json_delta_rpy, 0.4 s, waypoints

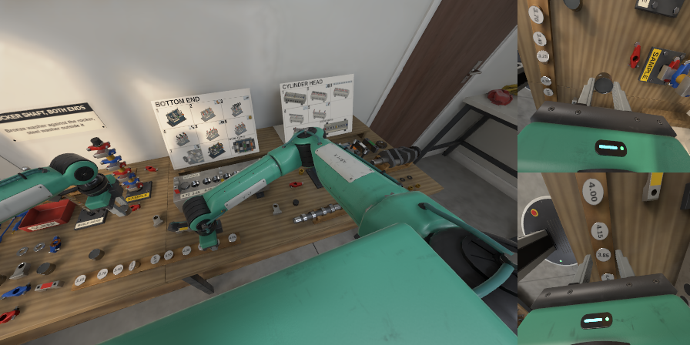R 394 57 844, 0 1 -100, 100 -3 0, 45. L 578 333 930, 0 0 -100, 100 -3 0, 34. Base. Camera 129 -23 1479, 62 -22 -76, -33 -94 0

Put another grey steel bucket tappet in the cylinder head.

{"right": {"position": {"x": 0.1, "y": 0.0, "z": -0.1}}, "left": {"position": {"x": 29.3, "y": -146.9, "z": 71.4}, "rotation": {"roll": -0.1, "pitch": 0.0, "yaw": 0.0}, "grip": 0.20}, "base": {"forward": 0.0, "left": -0.2, "turn_left": 0.0}}
